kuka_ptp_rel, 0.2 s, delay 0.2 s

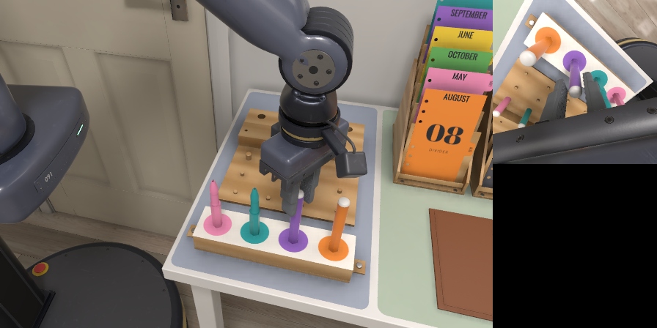R joints 7 50 77 -1 54 35, 565 -67 125, -1 -1 -100, -68 -74 1, 25. Torso joints 545. Base. Camera 535 -436 537, -8 72 -69, 100 10 -2

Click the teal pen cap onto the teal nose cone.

PTP_REL {A1 -0.73, A2 -3.58, A3 -1.50, A4 -0.03, A5 5.08, A6 -2.29}
